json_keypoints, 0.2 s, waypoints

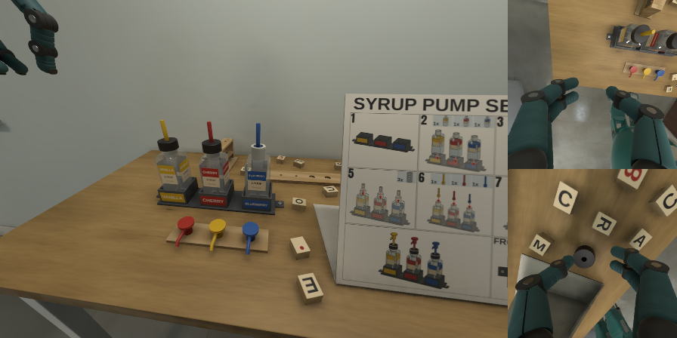R 426 -593 57, -1 0 -100, -88 -48 1, 53, tips 0 -36 145, 12 34 147, -12 34 146. L 441 367 309, 0 0 -100, 8 -100 0, 40, tips 0 29 145, 12 -28 147, -12 -28 146. Base. Head 7 29. Camera 198 11 289, 87 11 -48, 12 -99 0
{"right": {"points": [428.2, -592.1, 176.9, 458.4, -574.9, 56.4, 394.5, -610.1, 57.4], "thumb": [0.0, -35.7, 145.3], "index": [11.5, 34.5, 146.8], "middle": [-11.5, 34.0, 146.3]}, "left": {"points": [440.3, 367.6, 428.7, 443.0, 337.4, 308.8, 438.3, 397.3, 308.6], "thumb": [0.0, 29.1, 145.4], "index": [11.5, -28.0, 146.7], "middle": [-11.5, -28.1, 146.5]}, "base": [0.0, 0.0, 0.000], "head": [0.121, 0.498]}

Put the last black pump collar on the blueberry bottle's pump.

{"right": {"points": [428.5, -591.2, 174.9, 459.4, -574.0, 54.4, 394.9, -609.7, 55.3], "thumb": [0.0, -36.5, 145.3], "index": [11.5, 34.8, 146.8], "middle": [-11.5, 34.3, 146.4]}, "left": {"points": [440.4, 367.8, 428.0, 443.0, 337.4, 308.0, 438.3, 397.6, 307.9], "thumb": [0.0, 29.2, 145.3], "index": [11.5, -28.3, 146.8], "middle": [-11.5, -28.7, 146.4]}, "base": [0.1, 0.1, 0.000]}
